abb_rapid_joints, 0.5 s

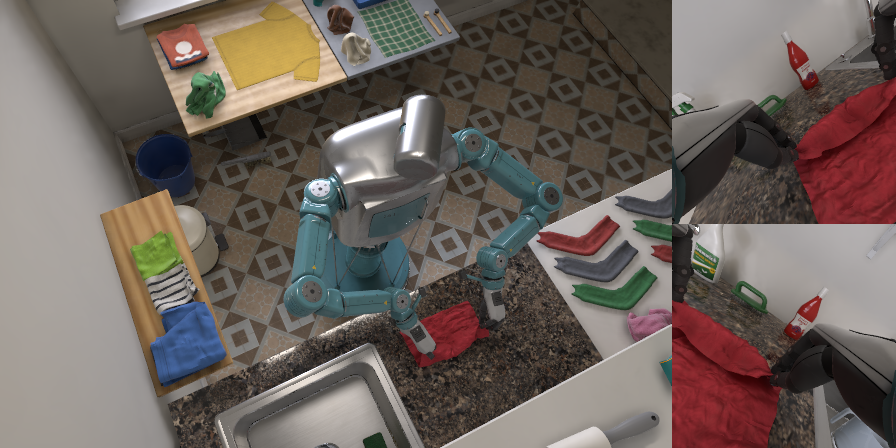R joints 108 35 -120 116 25 -56 111, 547 -94 985, 27 20 -94, 96 6 29, 0, tips 15 36 125, 21 47 125, 8 48 125. L joints 72 42 -77 117 24 -67 78, 547 103 986, 26 -21 -94, -96 7 -28, 0, tips 16 -36 125, 21 -49 125, 6 -47 125. Torso joints 321. Base. Camera 661 -498 2539, -36 18 -92, 40 92 3
T_ROB_R: MoveAbsJ [107.5,35.4,-120.1,116.1,24.8,-56.0,111.1], vmax, fine, tool0;
T_ROB_R: g_MoveTo 0.0;
T_ROB_R: Set_thumb [14.9,35.6,125.1];
T_ROB_R: Set_index [21.3,47.0,124.5];
T_ROB_R: Set_middle [7.7,47.6,124.8];
T_ROB_L: MoveAbsJ [71.6,41.7,-76.7,116.6,23.9,-67.2,78.3], vmax, fine, tool0;
T_ROB_L: g_MoveTo 0.0;
T_ROB_L: Set_thumb [16.1,-36.1,125.1];
T_ROB_L: Set_index [21.1,-48.8,125.1];
T_ROB_L: Set_middle [6.2,-47.3,125.4];
Set_torso [321.3];
Set_base [0.0,0.0,0.0];

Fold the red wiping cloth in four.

T_ROB_R: MoveAbsJ [103.4,36.3,-120.3,120.1,16.0,-61.6,115.4], vmax, fine, tool0;
T_ROB_R: g_MoveTo 0.2;
T_ROB_R: Set_thumb [17.8,64.9,112.0];
T_ROB_R: Set_index [18.9,30.7,116.2];
T_ROB_R: Set_middle [5.0,39.7,120.1];
T_ROB_L: MoveAbsJ [67.3,42.8,-77.8,120.6,15.0,-68.1,82.5], vmax, fine, tool0;
T_ROB_L: Set_thumb [18.0,-65.3,112.3];
T_ROB_L: Set_index [19.2,-30.8,115.8];
T_ROB_L: Set_middle [4.8,-39.2,120.7];
Set_base [-0.1,0.0,0.0];
